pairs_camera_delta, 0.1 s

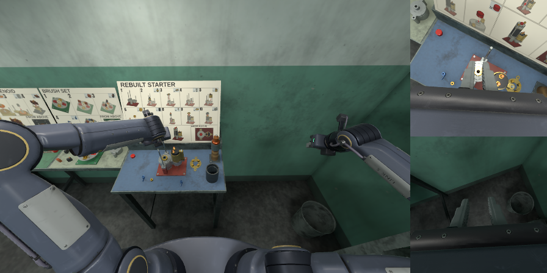R 474 43 651, 15 18 97, 97 18 -18, 33. L -224 19 708, -23 20 95, 91 -29 29, 12. Base. Head 0 45. Camera 749, 0 -71 -71

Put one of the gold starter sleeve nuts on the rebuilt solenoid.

R: position x=+0 y=+0 z=+0 | L: position x=+45 y=+11 z=+5 rotation rx=-0.1 ry=+0.3 rz=+0.4 grip=-12 | base forward=+0 left=+0 turn_left=+0.0
